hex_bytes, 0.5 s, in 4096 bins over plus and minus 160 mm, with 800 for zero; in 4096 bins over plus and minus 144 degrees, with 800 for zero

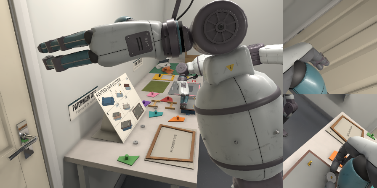R 283 587 1276, -1 100 0, -17 0 -99, 14, tips 24 34 133, 26 82 135, 9 54 92. L -120 48 420, -73 9 68, 66 -19 73, 119, tips 21 14 152, 30 -130 154, 6 -130 154. Base. Camera 636, 0 36 93, 100 1 0

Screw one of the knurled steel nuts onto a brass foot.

81B8138077FF8004C3E07800800800800800800800800800800800800800800800000800800800800800800800800800800800800
